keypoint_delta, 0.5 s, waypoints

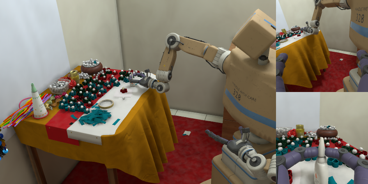R -105 792 1644, -80 -10 59, 59 1 80, 9, tips 0 -14 130, 0 12 131. L 298 738 958, -23 7 97, 97 13 22, 126, tips 0 75 146, 0 -74 147. Camera 869, -4 49 87, 100 8 0

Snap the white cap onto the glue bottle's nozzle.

R500500500493500491507500510t500495500i500507500 L500500500500500500500500500
